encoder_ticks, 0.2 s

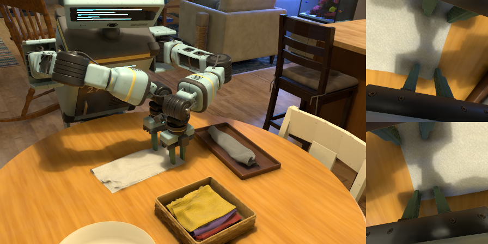R joints 140 0 -112 97 102 -66 84, 441 63 14, 5 0 -100, 14 -99 0, 30. L joints 127 18 -99 85 94 -88 -106, 547 80 17, -5 9 -99, -14 99 10, 32. Torso joints 291. Base. Camera 1450 -469 717, -75 47 -47, 51 86 5
3645,2045,768,3147,3206,1293,3000,30,3490,2252,920,3010,3116,1046,843,32,291,0,0,2048

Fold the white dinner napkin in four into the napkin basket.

3641,2041,764,3144,3203,1294,3001,30,3488,2248,919,3003,3116,1046,841,32,291,0,0,2048
